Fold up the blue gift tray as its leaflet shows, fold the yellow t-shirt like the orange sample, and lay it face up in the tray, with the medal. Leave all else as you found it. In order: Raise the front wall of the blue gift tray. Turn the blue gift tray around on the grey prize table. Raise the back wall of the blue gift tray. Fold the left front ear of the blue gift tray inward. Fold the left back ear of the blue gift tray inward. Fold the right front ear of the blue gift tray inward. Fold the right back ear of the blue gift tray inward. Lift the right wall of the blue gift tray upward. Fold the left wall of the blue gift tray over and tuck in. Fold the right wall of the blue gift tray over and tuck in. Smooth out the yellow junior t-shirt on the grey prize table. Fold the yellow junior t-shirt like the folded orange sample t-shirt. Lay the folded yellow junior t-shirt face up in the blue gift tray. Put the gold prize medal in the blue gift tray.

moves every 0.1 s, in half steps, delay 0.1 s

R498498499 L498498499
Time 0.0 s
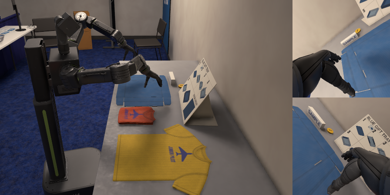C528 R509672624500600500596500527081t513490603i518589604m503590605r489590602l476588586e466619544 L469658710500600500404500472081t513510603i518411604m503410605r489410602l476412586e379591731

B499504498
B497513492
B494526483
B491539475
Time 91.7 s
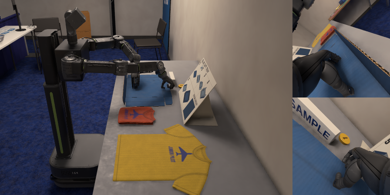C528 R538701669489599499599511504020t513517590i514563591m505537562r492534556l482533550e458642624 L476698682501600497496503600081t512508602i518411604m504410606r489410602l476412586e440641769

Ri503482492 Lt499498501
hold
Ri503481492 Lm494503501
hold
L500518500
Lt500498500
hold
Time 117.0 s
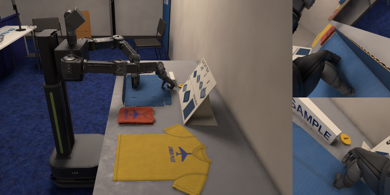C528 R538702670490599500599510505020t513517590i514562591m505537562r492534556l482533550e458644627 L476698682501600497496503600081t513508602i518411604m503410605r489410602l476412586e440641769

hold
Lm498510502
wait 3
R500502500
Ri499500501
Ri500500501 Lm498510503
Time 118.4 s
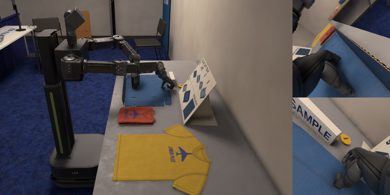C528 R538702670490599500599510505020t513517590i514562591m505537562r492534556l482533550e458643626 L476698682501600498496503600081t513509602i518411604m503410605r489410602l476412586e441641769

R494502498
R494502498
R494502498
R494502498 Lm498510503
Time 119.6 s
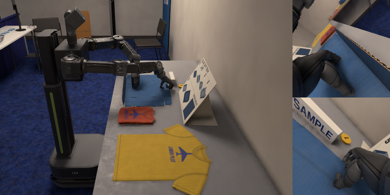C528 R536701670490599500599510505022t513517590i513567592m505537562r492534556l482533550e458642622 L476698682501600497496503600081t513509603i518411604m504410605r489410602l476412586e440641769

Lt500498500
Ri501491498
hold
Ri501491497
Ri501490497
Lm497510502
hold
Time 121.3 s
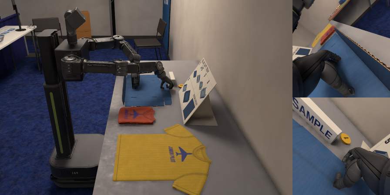C528 R536701670490600500599510505021t513517590i514564592m505537562r492534556l482533550e458642622 L476698682501600497496503600081t513508602i518411604m504410605r489410602l476412586e440641769

R494494501 Lm496511502
R493492499i501486495
R494492501
R494492501
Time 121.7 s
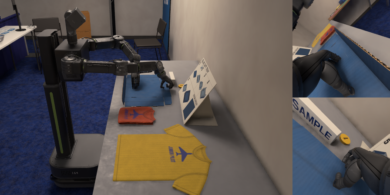C528 R536701669490599500599510505021t513517590i513564592m505537562r492534556l482533550e458642622 L476698682501600498496502600081t513508602i518411604m504410605r489410602l476412586e440641769

R494492501i502485494
R494492501
R494490501 Lm496512503
R494490501
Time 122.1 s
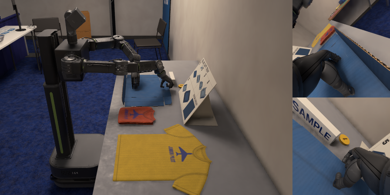C528 R536699669490599500599510505021t513517590i513563592m505537562r492534556l482533550e458641622 L476699682501600498497502600081t513508602i518411604m504410605r489410602l476412586e440641769

R493488499
R493490499i502485493 Lt498498501
R493490499
R498492499i499506503
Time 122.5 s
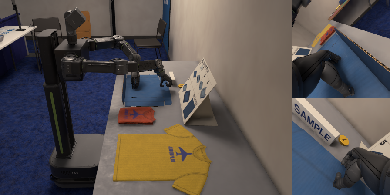C528 R535697670490599500599510505014t513517590i516550586m505537562r492534556l482533550e459640621 L476698682501600497496503600081t512508603i518411604m503410605r489410602l476412586e440641769

R500494500i498511505 Lt500498500
R497492500i498511505
R493492499 Lt500498500
R491492498 Lm498511502
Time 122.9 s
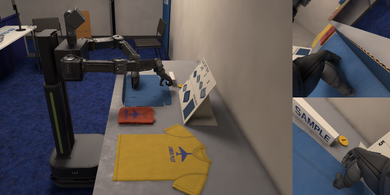C528 R535696670490600500599510505019t513517590i514561591m505537562r492534556l482533550e459639620 L476698682501600497496503600081t512508602i518411604m503410605r489410602l476412586e440641769

hold
Lt500498500
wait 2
Lt500498501
Lm498512503
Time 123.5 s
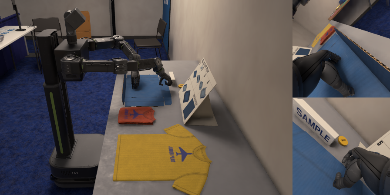C528 R534695669490599500599510505020t513517590i514561592m505537562r492534556l482533550e459638619 L476698682501600498496503600081t513509603i518411604m503410605r489410602l476412586e440641769

hold
hold
Lt501498500
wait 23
Lm497512502
hold
hold
hold
hold
hold
hold
hold
hold
hold
hold
hold
Lm498512503
hold
hold
hold
hold
hold
hold
hold
hold
hold
hold
hold
hold
hold
hold
hold
Lm497513503
hold
hold
hold
hold
hold
hold
hold
hold
hold
Lm497513502
hold
hold
hold
hold
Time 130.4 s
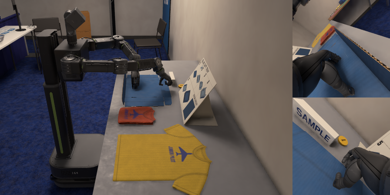C528 R534695669490599500599510505020t513517590i514561592m505537562r492534556l482533550e459638619 L476698682501600497496503600081t513508602i518411604m503410605r489410602l476412586e440641769

hold
hold
hold
hold
hold
hold
hold
hold
Lm498512503
hold
hold
hold
hold
hold
hold
hold
hold
hold
Lt501498500
Lm497513502
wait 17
Lm498512503
hold
hold
hold
hold
hold
Lt502498501
Lm497513503
hold
hold
hold
hold
hold
hold
hold
hold
hold
Lm497512502
hold
hold
hold
hold
hold
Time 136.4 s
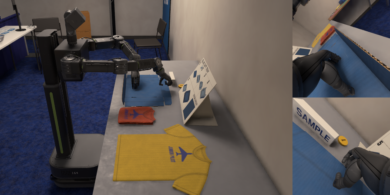C528 R534695669490599500599510505020t513517590i514561592m505537562r492534556l482533550e459638619 L476698682501600497496503600081t513508603i518411604m504410605r489410602l476412586e440641769

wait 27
Lm498511503
L500522503t503498500
L500524503
hold
hold
hold
L500526503m497512502
hold
hold
hold
R500500500
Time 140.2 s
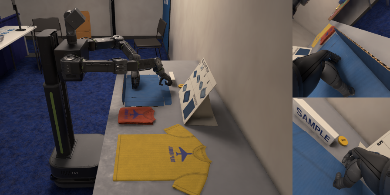C528 R534695669490599500599510505020t513517590i514561592m505537562r492534556l482533550e459638619 L476699682501600498497502600081t513509602i518411604m503410605r489410602l476412586e441641768

hold
Lm497512503
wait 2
R506504502
R516508506500502500500
R522514511
R522518511500502497500 Lm497512504
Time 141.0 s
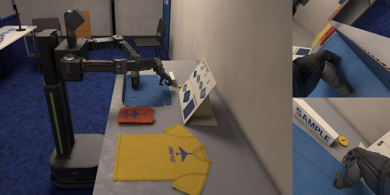C528 R535696670490599500599510504020t513517590i514561592m505537562r492534556l482533550e458639623 L476699682501600498497502600081t513509602i518411604m503410605r489410602l476412586e441641768

R515524507
R509528502
R504526498
Lm497512503
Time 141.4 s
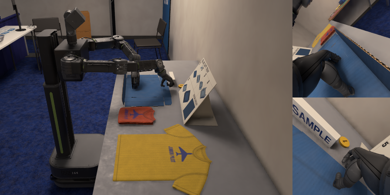C528 R538699672491600500600509504020t513517590i514561592m505537562r492534556l482533550e458642626 L476698682501600497497503600081t513508602i518411604m503410606r489410602l476412586e440641769

hold
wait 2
Lm497512502
hold
hold
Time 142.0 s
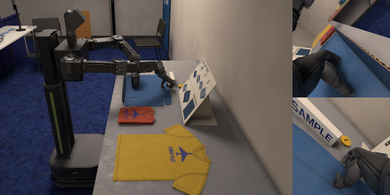C528 R538701671491600500600509504020t513517590i514561592m505537562r492534556l482533550e458643627 L476698682501600497497503600081t513508602i518411604m503410606r489410602l476412586e440641769

hold
hold
R500504500
hold
R500506500 Lm497512503
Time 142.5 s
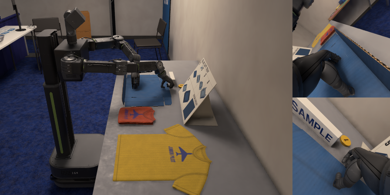C528 R538701671491600500600509504020t513517590i514561592m505537562r492534556l482533550e458643627 L476699682501600497497503600081t513509602i518411604m503410605r489410602l476412586e440641769

R501504498
R501506498
hold
R501504498
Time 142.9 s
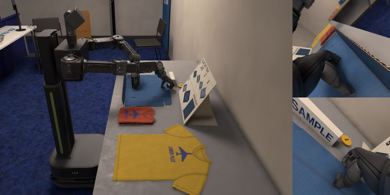C528 R538702672491600500600509504020t513517590i514561592m505537562r492534556l482533550e458643627 L476699682501600497497503600081t513508602i518411604m503410605r489410602l476412586e440641769

R501506498
Ri500501500
R498506499
R498508499
R501502498
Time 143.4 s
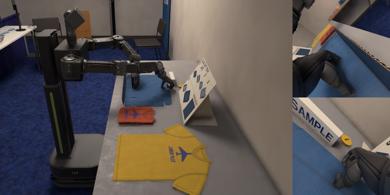C528 R538702672491600500600509504019t513517590i514561591m505537562r492534556l482533550e458644628 L476699682501600497497503600081t513508602i518411604m503410605r489410602l476412586e440641769

hold
Rt501500500
Ri499502501
Ri499502502 Lm497513503
hold
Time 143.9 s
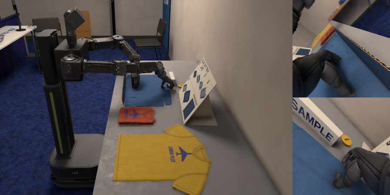C528 R538702672491600500600509504019t514517590i514561591m505537562r492534556l482533550e458644628 L476699682501600497497503600081t513508602i518411604m503410605r489410602l476412586e440641769

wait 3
Ri499503501
hold
R498504499
R496504499
R496504499
R494504498
R494504498
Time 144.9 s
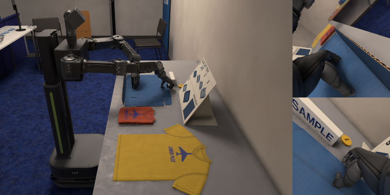C528 R537702672492600500600508504020t514517590i513563591m505537562r492534556l482533550e458643627 L476699682501600497497503600081t513508602i518411604m503410605r489410602l476412586e440641769

R494504498
R493504499i500500501
Ri500499501
R494504498i500498501
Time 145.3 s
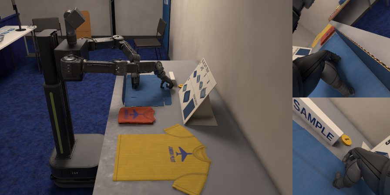C528 R536702672492600500600508504021t514517590i513564592m505537562r492534556l482533550e458643625 L476699682501600497497503600081t513509602i518411604m503410605r489410602l476412586e440641769

R494506498t499500500
R491506498i500497500
R491506498i501496500
R491506498i501494499
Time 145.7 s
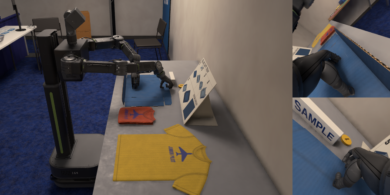C528 R536702672492600500600508504022t513517590i513566592m505537562r492534556l482533550e458642623 L476698682501600497497503600081t513508602i518411604m503410605r489410602l476412586e441641769

R491506498i501492499
R491508498i501491499
R488508498i501489498
R488508498i501488498
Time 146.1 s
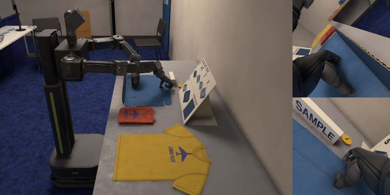C528 R535701671492600500600508504023t513517590i513568593m505537562r492534556l482533550e458642622 L476699682501600497497503600081t513508602i518411604m503410605r489410602l476412586e440641769

R488508498i501486497
R501500498500500500500i501484497
Ri502482496
Ri502481496
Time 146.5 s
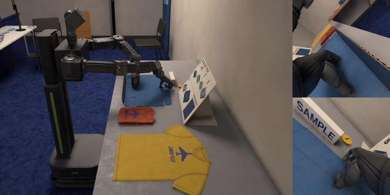C528 R535701671492600500600508504024t513517590i513569593m505537562r492534556l482533550e458641622 L476699682501600497497503600081t514508602i518411604m504410605r489410602l476412586e440641769

Ri502482495
Ri503482494
hold
Ri503481493
Ri503481492
hold
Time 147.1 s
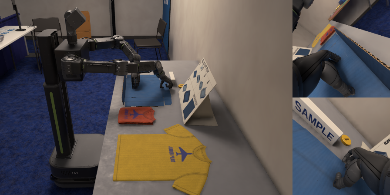C528 R536701671492600500600508504022t513517590i513566593m505537562r492534556l482533550e458642622 L476699682501600497497503600081t514509602i518411604m504410605r489410602l476412586e440641769

Ri503480491
hold
Ri504480490
Ri504480490
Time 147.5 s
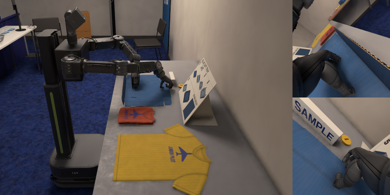C528 R536701671492600500600508504021t513517590i513565592m505537562r492534556l482533550e458642622 L476699682501600497497503600081t514509602i518411604m504410605r489410602l476412586e440641769

Ri504479490 Lm495514503
hold
R490500502
R492498501 Lt501498501
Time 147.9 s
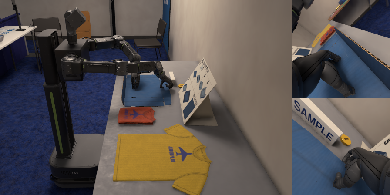C528 R536701671492600500600508504021t513517590i514564592m505537562r492534556l482533550e458642622 L476699682501600497497503600081t514509602i518411604m504410605r489410602l476412586e440641769

R492496501i504479489
R492496501i504478489
R490494502 Lt501498500
R492494504 Lm494513503
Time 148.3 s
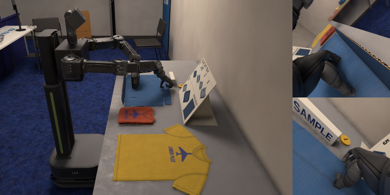C528 R536700671492600500600508503021t513517590i515564592m505537562r492534556l482533550e458641622 L476698682501600497497503600081t514509602i518411604m504411605r489410602l476412586e440641769

R492492504
R490492502 Lm494513503
R490492502
R490494502
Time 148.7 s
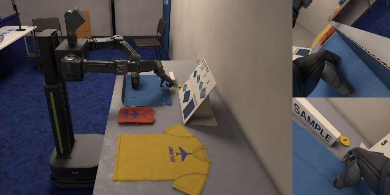C528 R536699671492600500600508503020t513517590i514563592m505537562r492534556l482533550e458640622 L476699682501600497497503600081t514509602i518411604m504410605r489410602l476412586e440641769

hold
hold
Lt500498501m493513503
hold
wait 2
